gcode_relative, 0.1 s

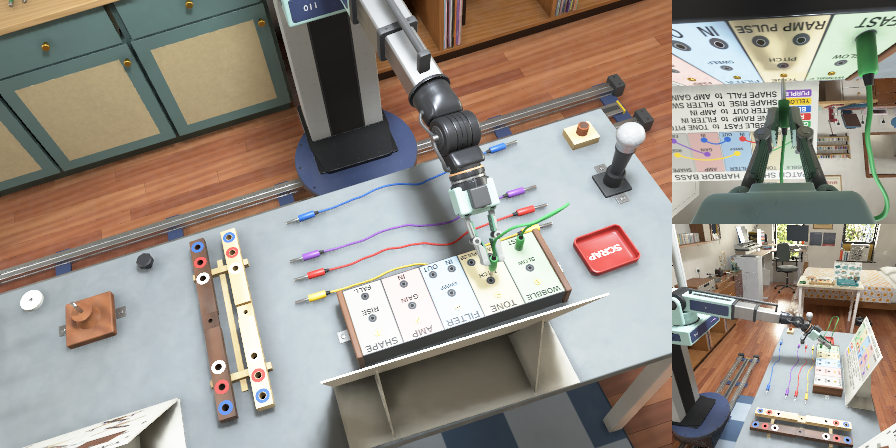R 896 75 926, 81 0 -59, 0 100 0, 13. Base. Camera 1392 -210 1903, -56 3 -83, 26 96 -14

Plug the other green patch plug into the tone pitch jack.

G91 G1 X0.8 Y0.4 Z-6.0 A0.0 B0.0 C0.0 S0.0
